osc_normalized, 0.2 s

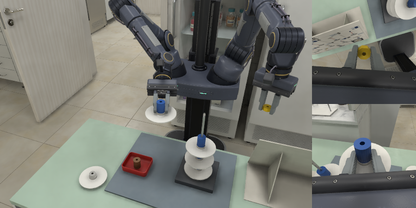R 606 -32 305, 90 22 -38, 24 -97 0, 29. L 567 311 356, 0 0 -100, -43 -90 0, 25. Base. Camera 1296 189 824, -78 -27 -56, -32 95 -2

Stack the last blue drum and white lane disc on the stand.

[-0.016, 0.219, 0.185, 0.006, -0.001, 0.096, 1.00, 0.000, 0.002, -0.001, 0.000, 0.000, 0.000, 1.00, 0.000, 0.000, 0.000]
